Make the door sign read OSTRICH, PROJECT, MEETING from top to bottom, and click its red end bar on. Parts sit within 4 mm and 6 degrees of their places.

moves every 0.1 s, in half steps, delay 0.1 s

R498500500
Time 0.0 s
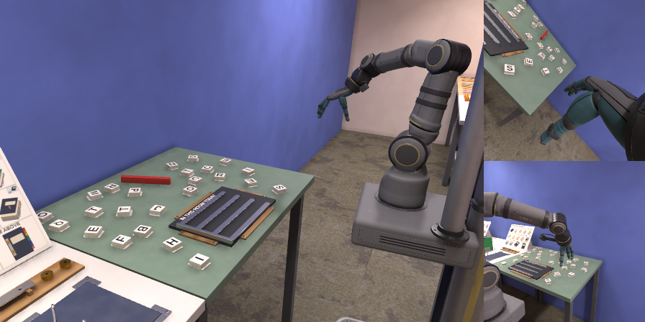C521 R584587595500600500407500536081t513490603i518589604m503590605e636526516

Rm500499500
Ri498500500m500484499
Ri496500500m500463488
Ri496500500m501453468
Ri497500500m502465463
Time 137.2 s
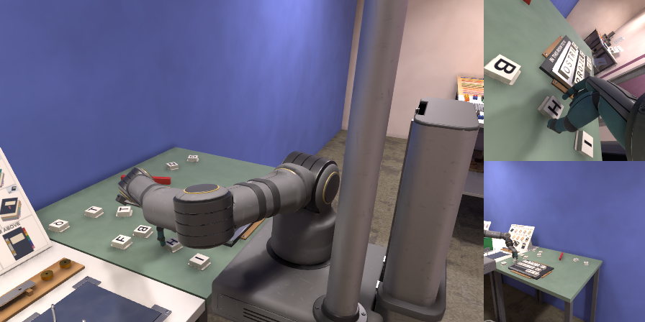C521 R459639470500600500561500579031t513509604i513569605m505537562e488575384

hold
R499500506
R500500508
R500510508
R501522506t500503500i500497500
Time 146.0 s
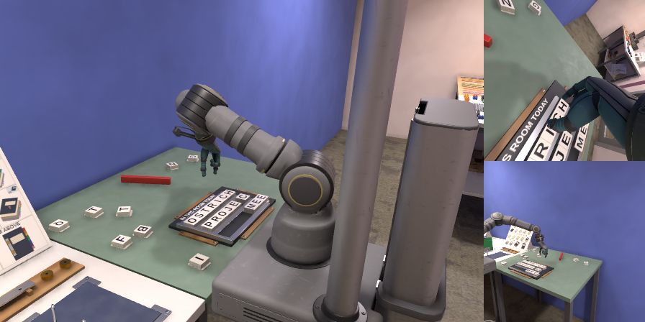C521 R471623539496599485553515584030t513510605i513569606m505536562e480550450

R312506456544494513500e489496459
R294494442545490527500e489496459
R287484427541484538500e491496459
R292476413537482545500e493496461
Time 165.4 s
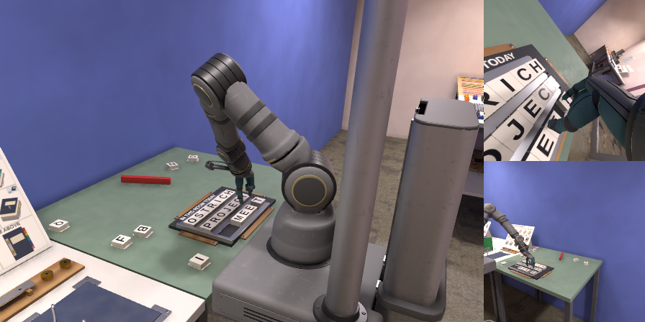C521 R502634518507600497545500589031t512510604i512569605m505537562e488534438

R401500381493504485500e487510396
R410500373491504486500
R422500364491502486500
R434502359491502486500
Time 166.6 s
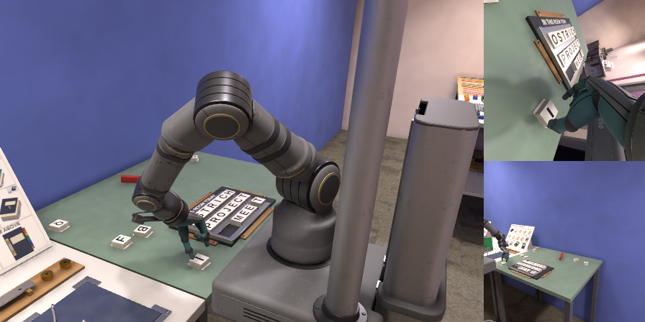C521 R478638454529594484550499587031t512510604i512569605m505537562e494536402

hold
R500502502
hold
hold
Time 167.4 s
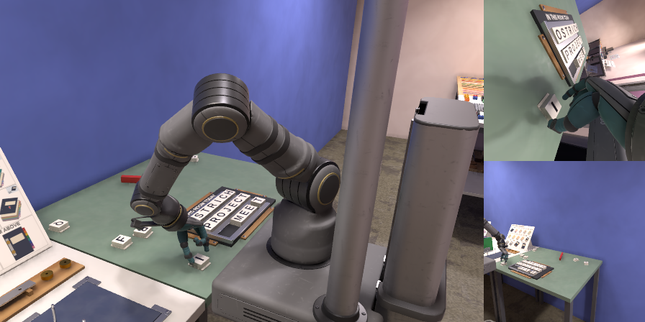C521 R478640453530594483550500587031t512510604i512569605m505537562e493537402

R501526504500500500500t500505500i500495500
R500524502
R500516502t500505500i500495500
R500510502t500504500i500495500
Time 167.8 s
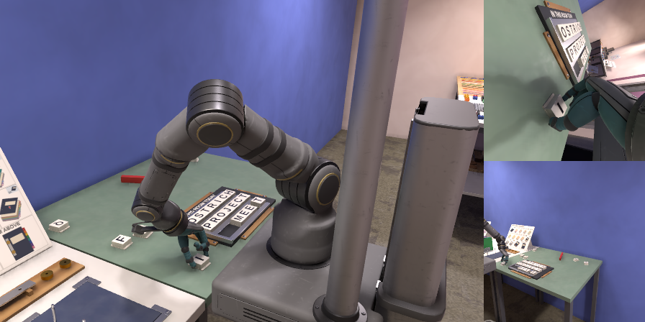C521 R478644453530594483550500587024t512514604i512565605m505537562e491539402

Rt500501500i500499500
R500498500t501510499i502489498
R500482500t502525493i503475492m500500498
R500464502t504536486i505465485m500500497
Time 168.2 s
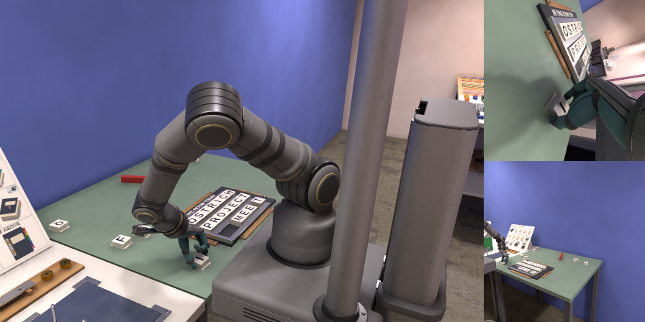C521 R478644453530594483550500587019t513517604i513561605m506537562e490540402

R500454502500496500500t503531489i505471488
R501454504500494500500t502527492i504474491m500500497
R498460502500490500500t501520494i503479494
R499468504500492500500t501514497i503485497m500500497
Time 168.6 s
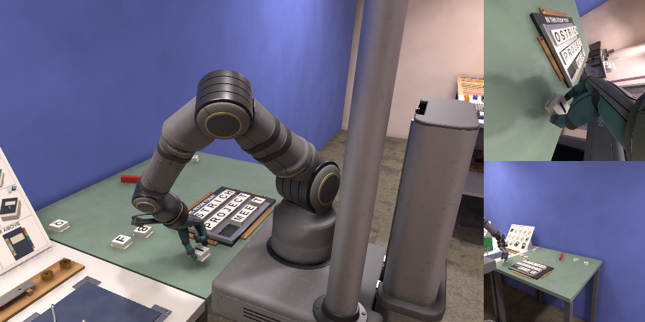C521 R478637453530594483548500588018t513518604i512560605m506537558e494536402

R500480502500494500500t500511498i502489498
R500490502t500508499i502491499m500500497
Rt500506499i501493499
Rt501505499i501495499m500501499
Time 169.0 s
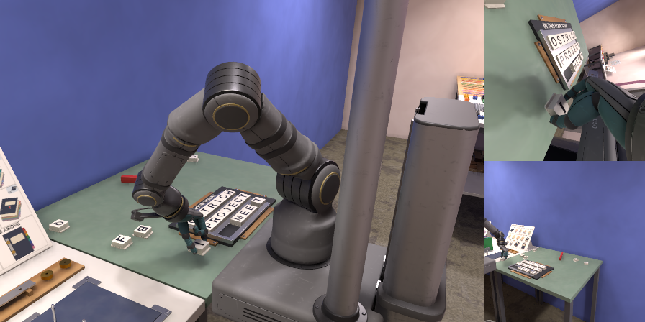C521 R478634454530594484545500590020t512517605i513561605m506537554e498533402

Rt500504499i500496499m500500501
Rt500503500i500497500m500500502
Rt500505499i500495499m500500503 B500496500
Rt501510498i501491498m500500501 B500487500
Ri502490498m500500499 B500476500
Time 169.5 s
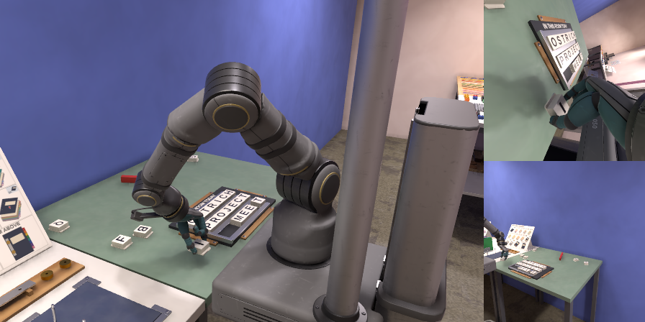C521 R479634455530594485545500590020t513516604i512561605m506537557e498533404

Rt501510498m500500498 B500466500
Rt501512498i502489498m500500498 B500457500
Ri501487497m500500498 B500448500
Rt501513498 B500440499
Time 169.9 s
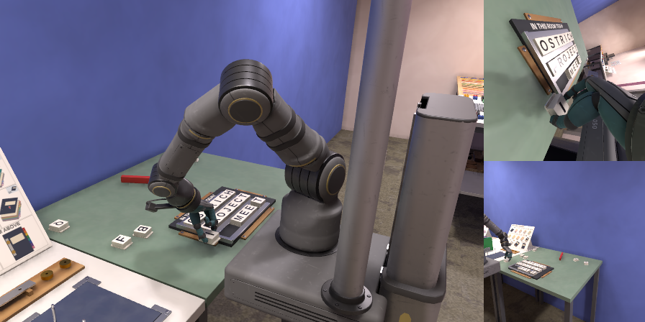C521 R485634467530594485545500589019t513517604i514561605m506537555e503533414

Rm500501498 B500434499
Rt501512498i501488498 B500430500
Rt501510498i501490498 B500427500
Rt501508499i501492499 B499425500
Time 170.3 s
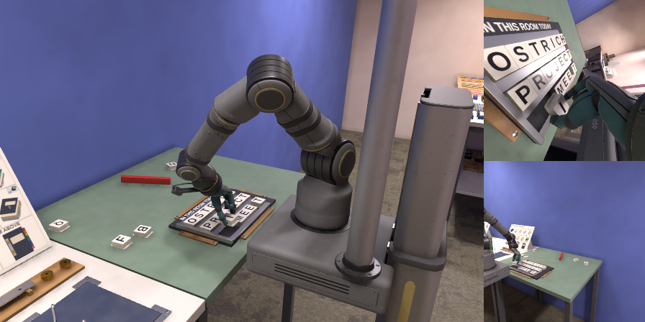C521 R498634494530594484545500589020t513517604i513561605m506538553e518533443

Rt501506499i501494499m500500501 B499425500
Rt500505499i500495499m500499502 B500427500
Rt500504499i500496499m500499503 B500431499
Rt500503499m500499503 B500436499
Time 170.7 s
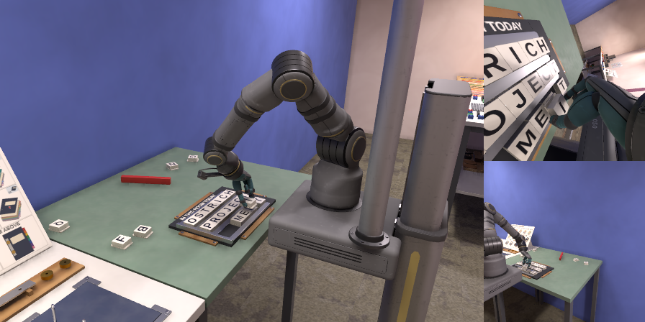C521 R511634521530594484545501589020t513516604i513561605m506537554e531533469

Rt501506499i501494499 B500442500
Rt501511498i501490498 B500449500
Rt501516497i502485497m500500499 B500457500
Rt501519496i502482495m500501498 B500467500
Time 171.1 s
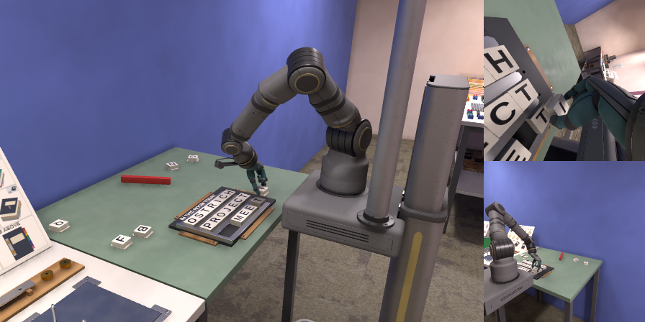C521 R521634540530594484545501589019t513517604i513561605m506537556e540533488

Rt501517496i502483496m500500498 B500478500
Rt501513497i502487497m500500498 B500489500
Rt501511498i502489498m500500498
Rt501509498i501491498
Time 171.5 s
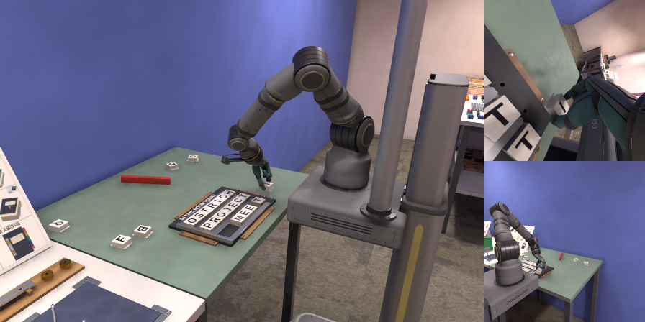C521 R523634545530594484545501589019t513517604i513561605m506537554e543533493

Rt500508499m500501499
Ri500491498
hold
Rt501510498
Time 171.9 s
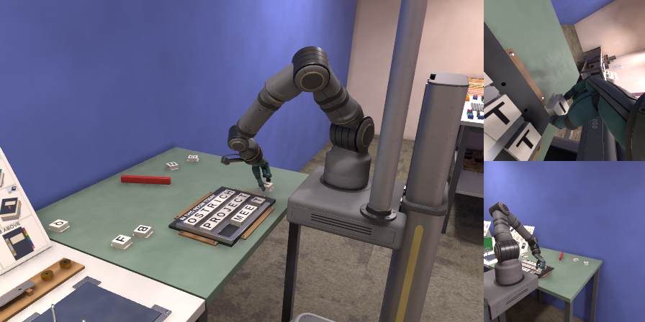C521 R523634545530594484545500589020t513516604i513560605m506538552e543533493

hold
hold
R497522497
R496542491500498500500t500507499i501494499
